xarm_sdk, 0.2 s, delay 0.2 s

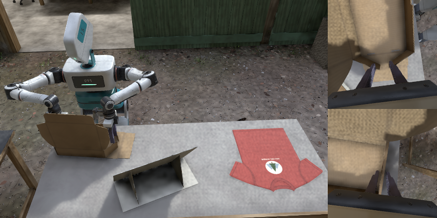R 450 -139 859, 7 -1 -100, -11 -99 0, 26. L 499 183 870, 7 0 -100, -99 11 -7, 51. Base. Camera 1574 483 2045, -75 1 -66, 3 100 -2
right.set_servo_cartesian([450.3, -138.7, 859.0, -179.9, -4.2, -6.5])
right.set_gripper_position(176)
left.set_servo_cartesian([498.6, 183.2, 869.7, -175.7, 0.3, -96.3])
left.set_gripper_position(341)
base.move(0.0, 0.0, 0.0)

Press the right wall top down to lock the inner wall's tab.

right.set_servo_cartesian([453.5, -139.3, 896.1, -180.0, -3.0, -6.4])
right.set_gripper_position(156)
left.set_servo_cartesian([498.6, 182.8, 864.9, -175.7, 0.1, -96.3])
left.set_gripper_position(342)
base.move(0.1, 0.0, 0.0)
